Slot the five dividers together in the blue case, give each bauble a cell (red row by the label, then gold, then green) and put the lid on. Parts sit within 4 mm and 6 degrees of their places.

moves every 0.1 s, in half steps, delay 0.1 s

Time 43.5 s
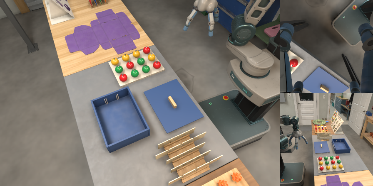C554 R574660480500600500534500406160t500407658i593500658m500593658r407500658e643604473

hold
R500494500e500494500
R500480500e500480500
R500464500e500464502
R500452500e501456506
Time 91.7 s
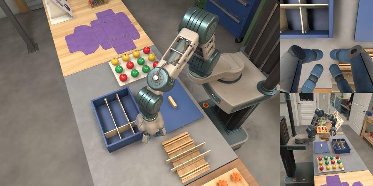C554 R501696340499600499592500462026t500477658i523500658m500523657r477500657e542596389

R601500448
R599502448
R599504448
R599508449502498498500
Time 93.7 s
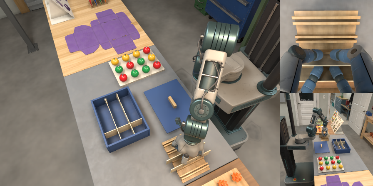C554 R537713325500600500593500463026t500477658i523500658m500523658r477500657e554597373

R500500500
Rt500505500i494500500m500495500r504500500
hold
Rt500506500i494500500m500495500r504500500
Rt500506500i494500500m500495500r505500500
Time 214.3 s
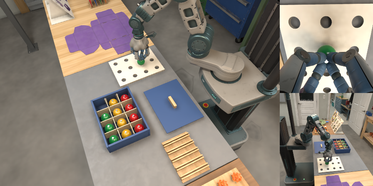C554 R489710474500600500462500408007t500487658i514500658m500513657r487500656e538596454

R500468498
R498442498i497500498r502500499e537484494
R490418485
R478412467
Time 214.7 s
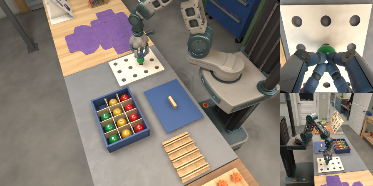C554 R488704473500600500462500408007t500487657i513500658m500513657r487500656e542594453

R459434437
R446464415
R439486404
R437496402
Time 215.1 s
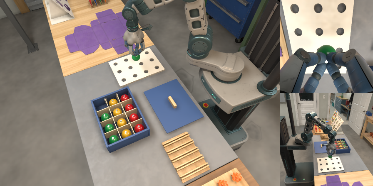C554 R481690462500600500462500408006t500487657i513500657m500513657r487500656e544593446

R437500402
R435502402
R437502402
R437500402500498502500
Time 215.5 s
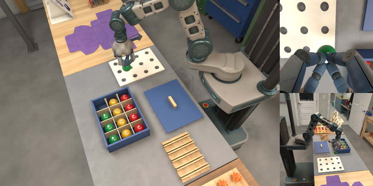C554 R467689441501600500461500408006t500487657i513500657m500513657r487500656e533596437

R437500404
R437500404
R437500404
R439500402
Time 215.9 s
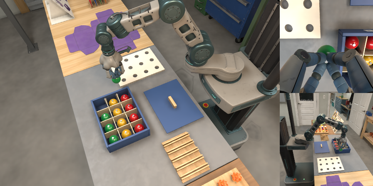C554 R454689421500600500462501407006t500487657i513500657m500513657r487500656e522602426

R439500404
R441504408
R445518419
R456536432
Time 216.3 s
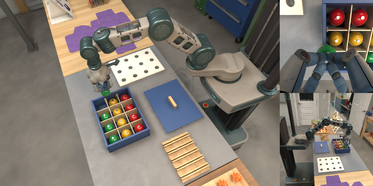C554 R441690400501600500462501407006t500487657i513500657m500513657r487500656e510613414

R473560460
R488576486
R496572500
R500556500i498500499m499497498
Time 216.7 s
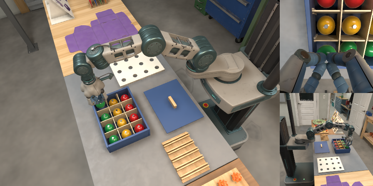C554 R434701391501600500462501407006t500487657i513500657m500513657r487500656e503624407

R502536500
R500522502
R500510502
hold
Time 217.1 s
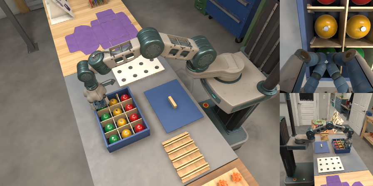C554 R434710391500600500462500407006t500487657i513500657m500513657r487500656e502626407

Ri496500498m500498499
hold
Rt500501499i497500499r501500500
R500500500i499500500m500499500
Rt500499500i501500500m500501500r499500500
Rt500497500i504500500m500503500r497500500
Rt500497500m500503500r496500500
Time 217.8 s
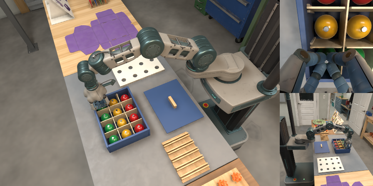C554 R435710391500600500462500407008t500486657i514500658m500514657r487500657e502626407

Rt500497500r497500500
Rt500498500m500502500
R500494500t500494500i506500500m500507500r494500501
R500472500t500482500i517500500m500518500r482500501
R506448501t500484500
